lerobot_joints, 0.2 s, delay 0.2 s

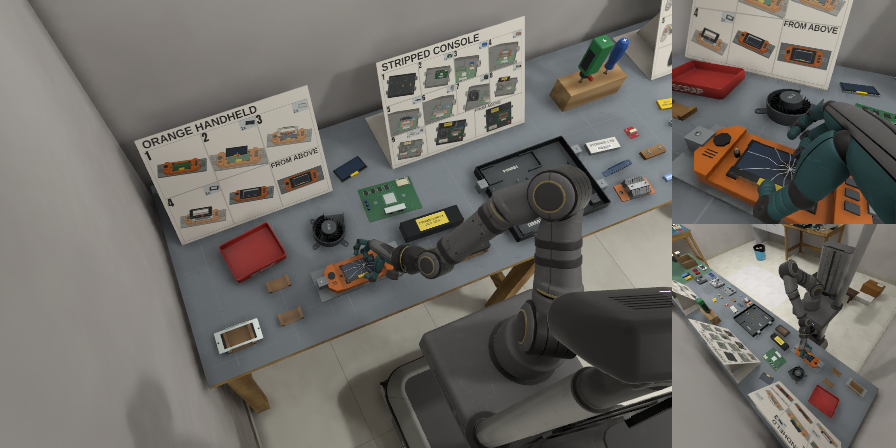R joints 28 43 51 140 3 -35 11, 396 237 40, 0 64 -77, 100 0 0, 34, tips 13 7 93, 13 72 94, 5 36 62. Torso joints 536. Base. Camera -50 472 1244, 42 -17 -89, -38 -92 -1
{"j1.pos": 27.8, "j2.pos": 43.2, "j3.pos": 50.6, "j4.pos": 139.5, "j5.pos": 2.9, "j6.pos": -35.4, "j7.pos": 11.0, "grip.pos": 43, "thumb_x.pos": 13.0, "thumb_y.pos": 7.2, "thumb_z.pos": 93.3, "index_x.pos": 13.0, "index_y.pos": 71.7, "index_z.pos": 93.9, "middle_x.pos": 5.2, "middle_y.pos": 36.4, "middle_z.pos": 62.3, "t1.pos": 535.6, "forward.pos": 0.0, "left.pos": 0.0, "turn_left.pos": 0.0}

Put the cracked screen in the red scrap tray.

{"j1.pos": 26.4, "j2.pos": 46.4, "j3.pos": 48.4, "j4.pos": 138.4, "j5.pos": 1.7, "j6.pos": -37.2, "j7.pos": 10.0, "grip.pos": 43, "thumb_x.pos": 13.0, "thumb_y.pos": 6.9, "thumb_z.pos": 93.3, "index_x.pos": 13.0, "index_y.pos": 71.7, "index_z.pos": 93.9, "middle_x.pos": 4.9, "middle_y.pos": 36.4, "middle_z.pos": 62.5, "t1.pos": 535.6, "forward.pos": 0.0, "left.pos": -0.2, "turn_left.pos": 0.0}
